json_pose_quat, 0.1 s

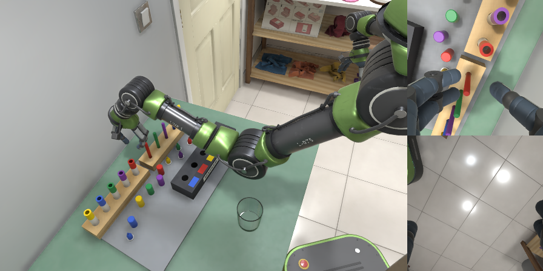R 660 -186 82, 0 0 -100, 100 0 0, 126, tips 0 -75 146, 12 74 147, -12 74 147. L 462 730 192, 1 1 -100, 43 90 2, 32, tips 0 25 145, 12 -24 147, -12 -24 147. Base. Camera -204 572 935, 64 -8 -76, -20 -98 -8
{"right": {"position": [0.660, -0.186, 0.082], "rotation": [0.001, -0.707, -0.707, 0.001], "gripper": 0.126, "thumb": [0.000, -0.075, 0.146], "index": [0.012, 0.074, 0.147], "middle": [-0.012, 0.074, 0.147]}, "left": {"position": [0.462, 0.730, 0.192], "rotation": [0.003, 0.220, 0.976, 0.008], "gripper": 0.032, "thumb": [0.000, 0.025, 0.145], "index": [0.012, -0.024, 0.147], "middle": [-0.012, -0.024, 0.147]}, "base": [0.000, 0.000, 0.000]}

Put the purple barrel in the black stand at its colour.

{"left": {"position": [0.422, 0.775, 0.160], "rotation": [0.002, 0.177, 0.984, 0.008], "thumb": [0.000, 0.025, 0.146]}}
